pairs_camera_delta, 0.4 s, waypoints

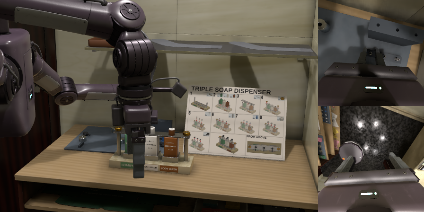R -48 107 903, -1 96 28, 16 27 -95, 110. L -59 116 2063, 2 70 71, 100 1 -4, 24. Base. Camera 721, 1 -96 -28

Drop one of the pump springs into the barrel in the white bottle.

R: position x=+0 y=+0 z=+0 rotation rx=+0.1 ry=+0.0 rz=+0.0 | L: position x=+0 y=+2 z=+1 rotation rx=+0.0 ry=+0.5 rz=+0.2 grip=-16 | base forward=+0 left=+0 turn_left=+0.0
